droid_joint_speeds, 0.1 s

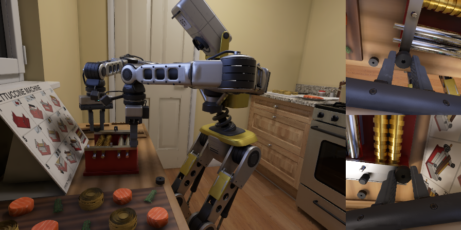R joints 98 17 -102 68 100 -84 142, 537 -82 111, 0 0 -100, 100 -3 0, 25. L joints 96 31 -96 93 -85 86 -142, 470 118 111, 0 0 -100, -39 -92 0, 27. Torso joints 338. Base. Camera 709 703 341, -53 -82 -22, -84 54 5

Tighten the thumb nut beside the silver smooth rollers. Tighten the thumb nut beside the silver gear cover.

[0.08, -0.02, -0.17, 0.01, 0.13, 0.11, 1.14, 1.00, -0.03, 0.00, 0.02, 0.00, -0.02, 0.01, -1.14, 1.00, 0.008, 0.000, 0.000, 0.00]
